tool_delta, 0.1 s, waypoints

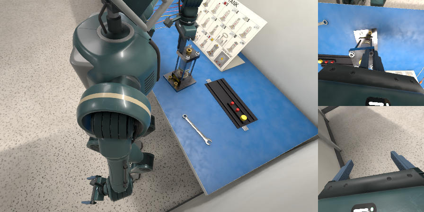R -314 1090 123, -82 57 0, 1 0 100, 110. L 137 475 621, 0 100 -1, -25 1 97, 12. Base. Camera 1568, 7 84 55, 100 -9 0

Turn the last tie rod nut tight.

R500500500500500500500 L501499500500500534497 B499500500
